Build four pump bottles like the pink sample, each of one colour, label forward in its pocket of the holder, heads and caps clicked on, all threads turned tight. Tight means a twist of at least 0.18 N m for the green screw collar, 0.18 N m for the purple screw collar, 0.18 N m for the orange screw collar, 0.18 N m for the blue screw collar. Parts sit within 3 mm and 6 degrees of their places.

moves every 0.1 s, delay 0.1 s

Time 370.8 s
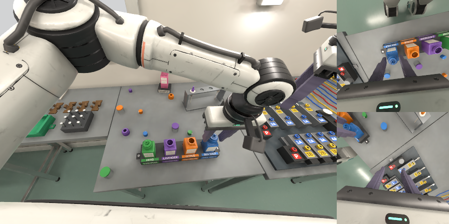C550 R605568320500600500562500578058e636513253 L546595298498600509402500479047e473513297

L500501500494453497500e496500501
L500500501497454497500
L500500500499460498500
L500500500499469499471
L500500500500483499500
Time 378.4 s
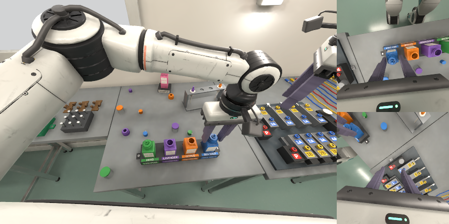C550 R605568320500600500562500578058e636513253 L545595298500600500401500489047e471518299

hold
hold
hold
hold
hold
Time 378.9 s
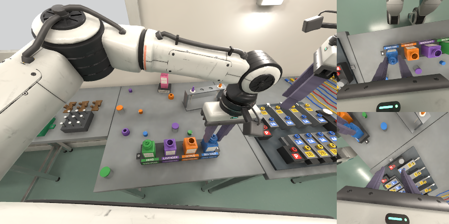C550 R605568320500600500562500578058e636513253 L545595298500600500401500489033e471518299

hold
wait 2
L500500500500514500500e499500500
L500501500500530500500
L500501500500543500500e500504501
L500501500500552500500
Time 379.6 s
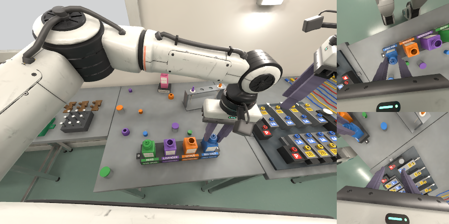C550 R605568320500600500562500578058e636513253 L546595299500600501408500538032e471518299

L500501500499556500500
L499501500499557500500e499507502
L499501500500557501500
L499501499500557501500
L499501499500557501500e501505500
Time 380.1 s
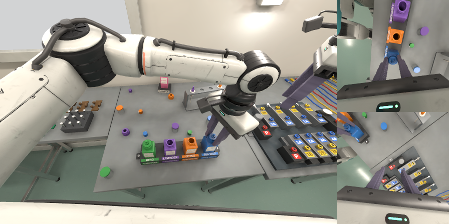C550 R605568320500600500562500578058e636513253 L546596299501600500490500599032e470523300

L499501500500557501500
L499501500500557501500
L499501500500557501500e499506501
L498501500500557501500
L498501500500557501500e501502500
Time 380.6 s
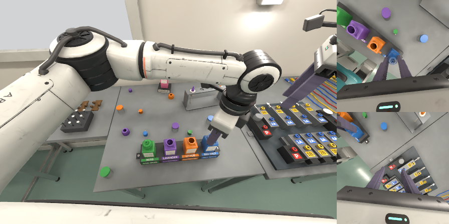C550 R605568320500600500562500578058e636513253 L546596298501600500583499556032e470525301

L498501500500557501500
L498501500500557501500
L498501500500557501500e502503500
L499501500500556502500
L499501501501556502500
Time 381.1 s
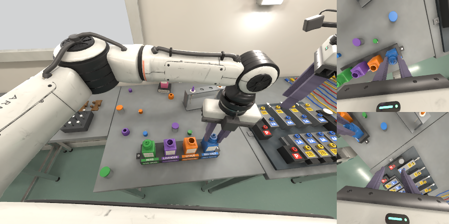C550 R605567320500600500562500578058e636513253 L546596298501600500593499464032e470527301

L498501501501555501500e501502500
L498501501501547501500
L498501501500536501500
L498501501500521501500
hold
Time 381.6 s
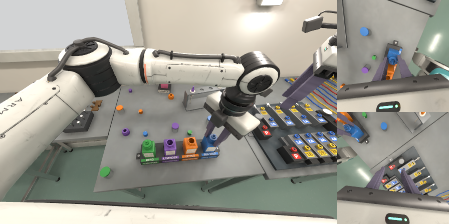C550 R605568320500600500562500578058e636513253 L546596298500600499545499411033e470529301

L499501501501502500500
hold
hold
L499500501500507501500
L499500501500513501500
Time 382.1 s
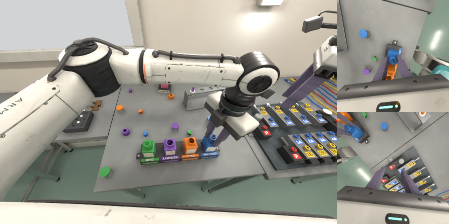C550 R605568320500600500562500578058e636513253 L546596298501600500539499408033e470529301

L499501501500515501500
L499500501501515500500
L499500501501511500500
hold
hold
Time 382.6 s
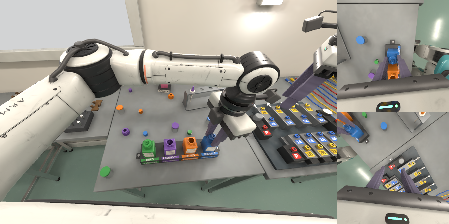C550 R605568320500600500562500578058e636513253 L545596298500600500524500403033e470529301

R493502512500501501474 L500500501500501500514
R486504524501503502500
R479508537502505502500
R474510545502507502500
R471510550503507502500e471493539
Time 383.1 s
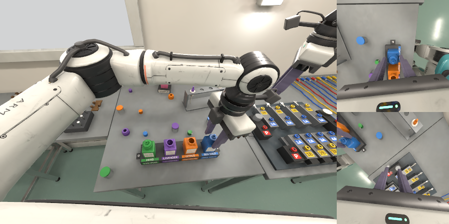C550 R594571337497600502569501573032e628511265 L545596298500600500523500403047e470529301

R471510551503507503500e469496537 L500498500
R471510551504507503500e467501537 L500485500
R471510551504507502500e464505535 L500472501500499500495e500482498
R473510548504507502500e462507533 L497468503500493500500
R475509544504506502500 L494470507500485500500
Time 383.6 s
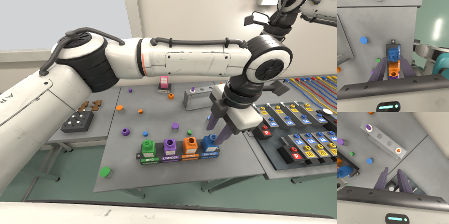C550 R580576361493599507576501564032e608511285 L545586299500600500527500404047e470523301

R480508536503505502500 L490480514500473500500
R485506527503504501500 L486491520500463500500
R492503515 L483500523500457501500e485495503
L483507524500455501500
L485518520500461500500
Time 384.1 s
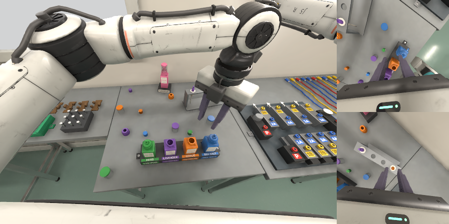C550 R573578373492599511580500560032e596515293 L536583311500600500586500449042e463520302

L488531517500468500500
L489543515500472500500
L491550514500474500500e492523504
L493545510500480500500e493518502
L495533507501487500500e496515501
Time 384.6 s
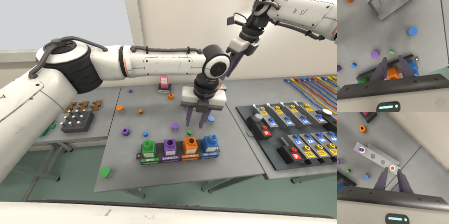C550 R573579373492599511580500560032e597515293 L532604317500600499600500491042e458531304

L497517503501494500500e499511501
Le498502500
L500500500
L500500500500500500500
R500501501 L500500500500498500500
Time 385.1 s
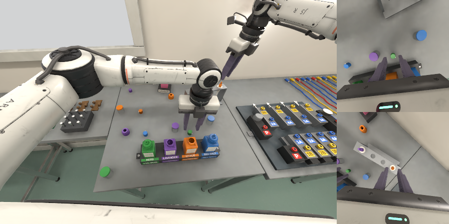C550 R573579373492599511580500560032e597515293 L531608318500600500600500497042e457533304

R500514501 L501505500500488500500
R499527500 L501510501500479500500
R500531500 L501516501500482500500
R500526500 L501519500500490500500
R500515500 L500519500500496500500
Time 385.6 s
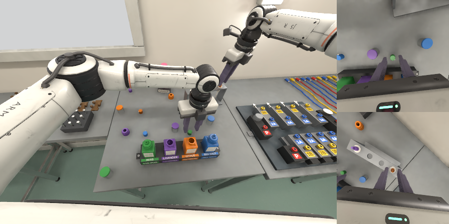C550 R573590373492599511580500560032e598520293 L531614318500600500598500522042e458537304

L500516499
L500509500
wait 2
L500500500
R500500500500500500477 L500500500500500500466
hold
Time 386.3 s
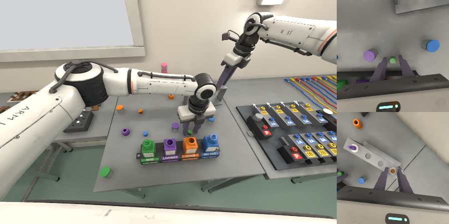C550 R573592373492599511580500560032e598521293 L531619318500600500597500523042e458539304

hold
hold
R500500500
hold
R500500500500500500495 L500498500
L498486498500501500500e496489501
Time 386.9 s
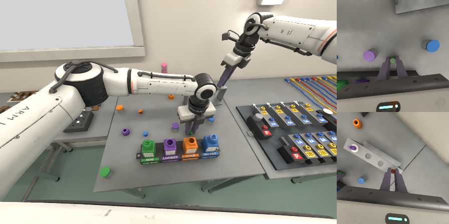C550 R573592373492599511580500560013e598521293 L531619318500600500597500523020e458539304

R500500500500500500504 L494471496500503500500e490481502
Re500500500 L484458491500508500500e479475503
L473451485499513500500e469472502
L466451480499517500500
L461454478499519501500
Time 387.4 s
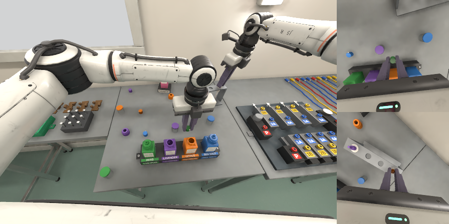C550 R573592373492599511580500560013e598521293 L523600313501600501600499508020e445526305

L456461475499521501500
L452468472499523501500
L450476471499524501500e454489488
L452482472499523501500
L460490477499519501500
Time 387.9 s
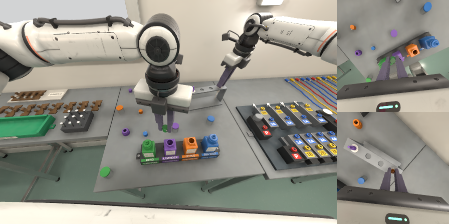C550 R573591373492599511580500560013e598521293 L496580297501600501593499463020e420519299

L471497483499514501500
L484500491499508501500
hold
hold
hold
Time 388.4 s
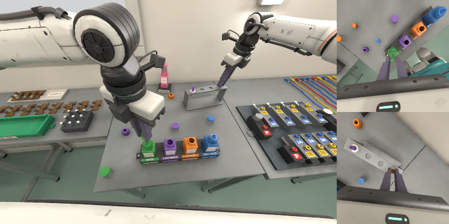C550 R573592373492599511580500560013e598521293 L488579293500600500587500451020e413520296

L501505499
L501509499
L500511500
L500510500
L500509500
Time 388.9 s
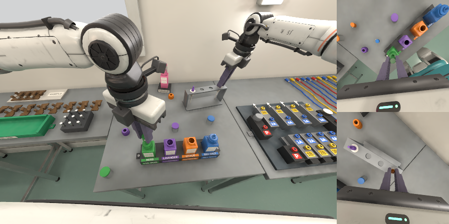C550 R573592373492599511580500560013e598521293 L488583292500600500587500451020e413522297

L500508500
L500507500
L500506500
hold
hold
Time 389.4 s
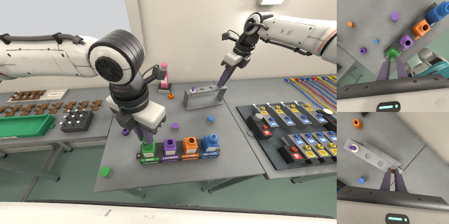C550 R573592373492599511580500560013e598521293 L488586292500600500587500451020e413524297

L500503500
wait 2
L500506500
L500509500
L500511500
L500513500
hold
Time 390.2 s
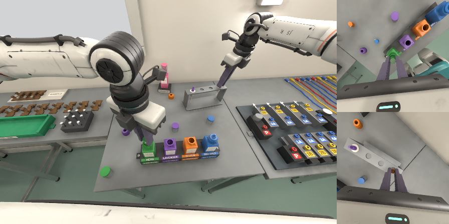C550 R573591373492599511580500560013e598521294 L488587293500600500587500451020e413524297

hold
hold
L500507500
L500502500
L500498500e500494499
L500494500e500493499
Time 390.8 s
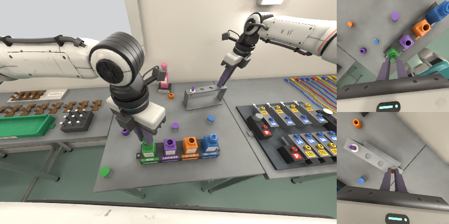C550 R573591373492599511580500560013e598521293 L488587292500600500587500451020e413523297

hold
hold
L500499500
hold
hold
hold
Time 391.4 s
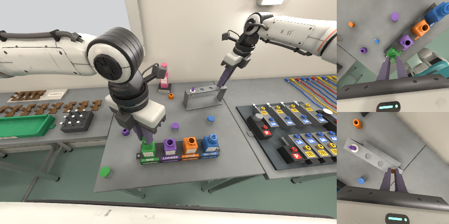C550 R573592373492599511580500560013e598521293 L488586292500600500587500451020e413523297

R500484500 L500502500
R500466500 L500505500
R499449500 L500505499
R499442499 L500503499500500500516
R498444497
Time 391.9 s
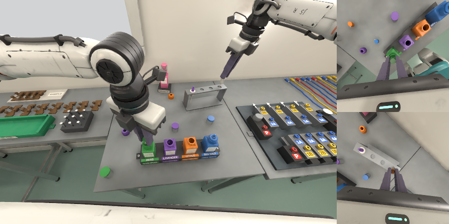C550 R573568373492599512580500560013e595513293 L488587292500600500587500451020e413524297

R495455492 L500501500
R488473481
R481489468e525483481
R475498457e531485477
R470502450e528488478 L500499500
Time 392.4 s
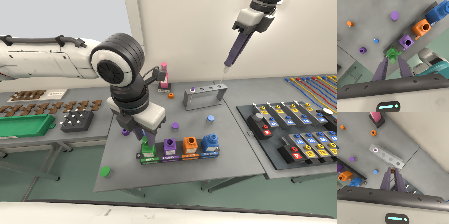C550 R563558357493599512580499560013e602503285 L488587292500600500587500451036e413524297

R467504447e523491480 L500490501
R465505444e517492482 L499479503
R464505443e512491485 L496476511
R465505443e507491488 L493483520500500500506
R465505443e502490491 L490495528
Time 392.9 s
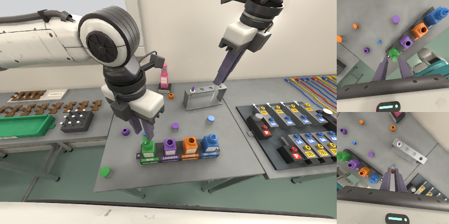C550 R545561327492599512580499560013e611497276 L486578299500600500587500451036e411520296

R464505443e498489493 L488508532
R465504445e493487496 L489525529
R466504447e489486498 L492540523
R472505456e488488500 L494549519
R479505467e489490501 L494550517
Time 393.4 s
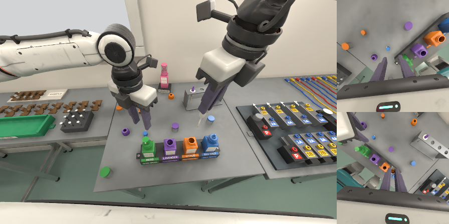C550 R529563300492599512580499560013e607490273 L481597312500600499587500451042e408529295

R487503481 L495542513
R495501493 L497532510
L499518506
R500500500 L500506502
hold
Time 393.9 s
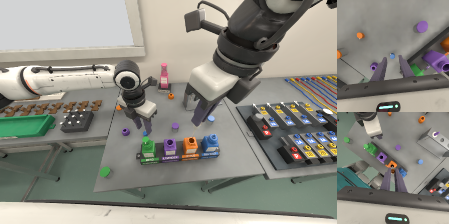C550 R527564296492599511580500560013e605488273 L480609316500600500587500451042e407536295

hold
hold
hold
R500506499 L500511500
R500513499 L499523500
R501520500 L499526500
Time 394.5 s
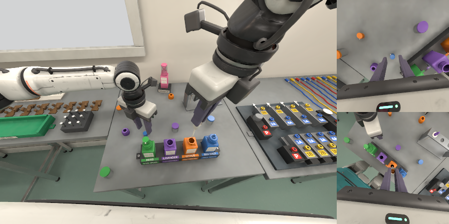C550 R527566296492599511580500560013e605489274 L479614316500600500587500451042e407539295

R500524500 L500521500
R500528500 L500511500
R500531500 L500503500
R500531500
R500528499
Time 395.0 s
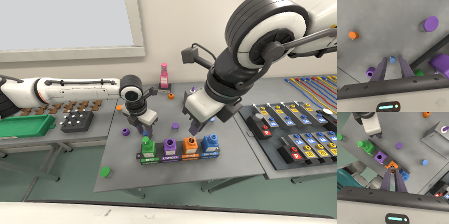C550 R527580296492599511580500560013e604495279 L479619316500600500587500451042e408542295

R500523500e496505506 L500500500
R500518500
R500513500
R500509500
R500506500
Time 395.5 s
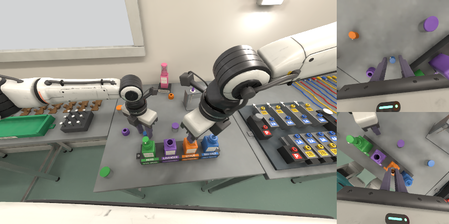C550 R527591296492599511580500560013e602497282 L479619316500600500587500451042e408542295

R500503500
R500501500
hold
hold
R500501500500501500515 L500500500500500500466
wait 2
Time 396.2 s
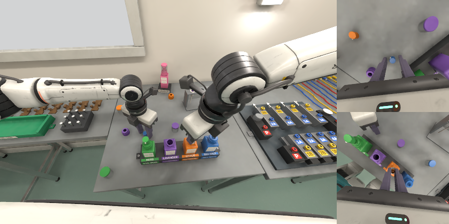C550 R527592296492599511580500559013e602497283 L479619316500600500587500451042e408542295

hold
hold
hold
R501491500
R501476501
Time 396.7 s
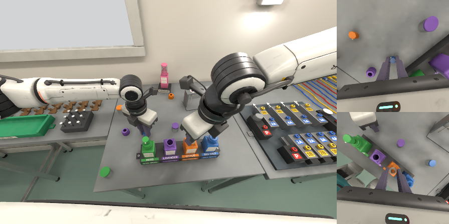C550 R527590296492599511580500559028e602497282 L479619316500600500587500451020e408542294

R508469505 L502493500500498500500
R519472511499500500500 L506479499500492500500e503487503
R533479520498500499500 L514469496500482500500
R547486529497500498500 L524467493500468501500
R556490534497500497500e529513481 L531468492500458501500
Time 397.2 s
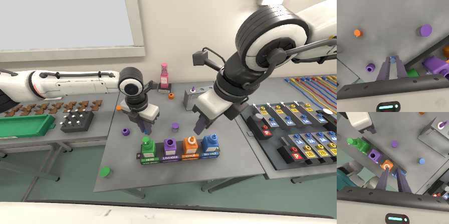C550 R537578303493599510580500559028e615498273 L484609315501600500595500470020e412536297

R559491535497500497500e524512482 L535468491499453500500
R559490536497500497500e518511486 L535468490499451499500
R559490536497500497500e513510491 L535469490500451500500
R558490536498500497500e508507495 L535471490500451500500
R556491535498500497500e503505500 L536473490500451500500
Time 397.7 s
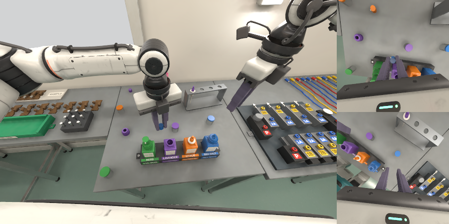C550 R569572322496600503580501560028e625504266 L503592310500600500583500556020e430527303

R550492530498500497500e499503504 L535475491500450500500
R539494524498500497500 L535478491500450500500
R524496516 L535483490500451499500e533484499
R510498508 L535490490500451499500e533485497
L535495491500451500500e533487495
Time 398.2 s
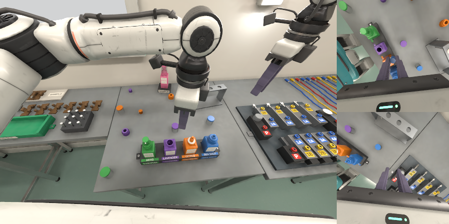C550 R590569335499600499580501560028e624506268 L522581305500600500505500600020e449518303

L535498491500451500500
L535500491500451499500
L533501491501453499500
L529501492501459499500
L523500493500468500500
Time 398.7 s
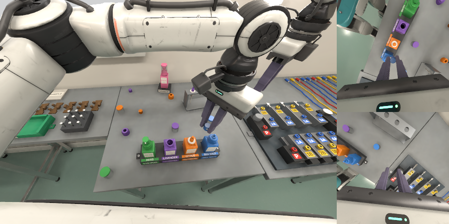C550 R590569335500600500580500560028e624505268 L541580300500600500425499566020e467514300

L514500496500480500500e513495494
L505500499500491499500
L501500500
hold
hold
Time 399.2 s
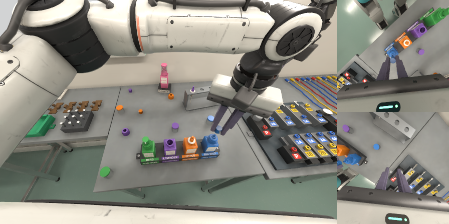C550 R590569335500600500580500560028e624505268 L546580298500600500410500544020e471513298

L500504499
L500509499
L500511499
L500510500
L501508500
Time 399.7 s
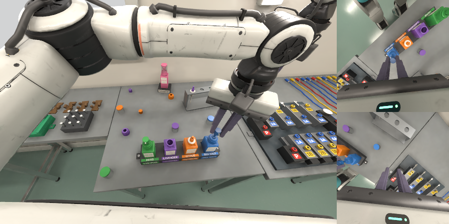C550 R590569335500600500580500560028e624505268 L546583298500600500410500545020e471515299

L500507500
L500507500
L500508500
hold
L499509500
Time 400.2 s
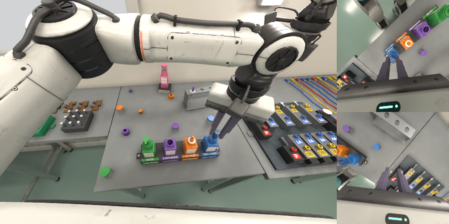C550 R590569335500600500580500560028e624506269 L546585298501600500410500544020e471516299

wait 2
L500503500
L500497500
L499493500
L499492499
L500498499
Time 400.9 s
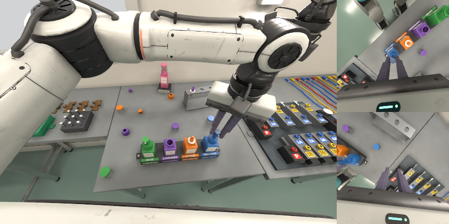C550 R590569335500600500580500560028e624505268 L546583298500600500410500545020e471515299

L500505500
L500509500
L500508500
L500507500
L500507500
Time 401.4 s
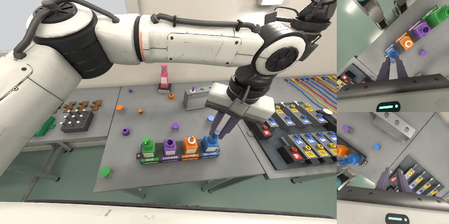C550 R590569335500600500580500560028e624505268 L546586298500600500410500545020e471517299

L500504501
hold
hold
L500506500
L500509500
L500511500
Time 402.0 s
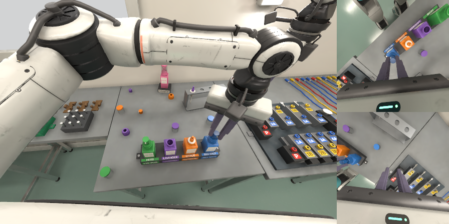C550 R590569335500600500580500560028e624506269 L546587298500600500410500544020e471517300

L500513500
hold
hold
hold
L500507500
L500502500e501497499
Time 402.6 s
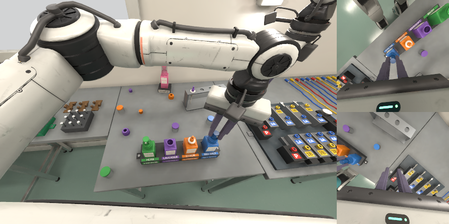C550 R590569335500600500580500560028e624506269 L546587298501600500410500544020e471518300

L500498500
L500494500
L500494500
L500497500
hold
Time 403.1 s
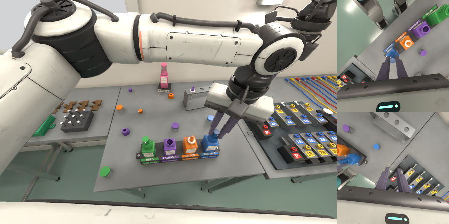C550 R590569335500600500580500560028e624505268 L546586298500600500410500545020e471516299

hold
L500502500
L500505500
L500505500
L500503500500500500516
hold
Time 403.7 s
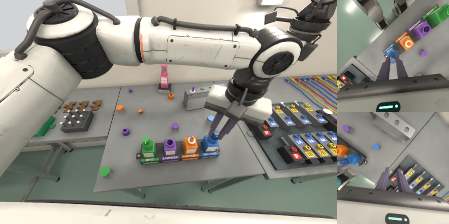C550 R590569335500600500580500560028e624505268 L546587298500600500410500545020e471517299

L500501500
hold
hold
hold
hold
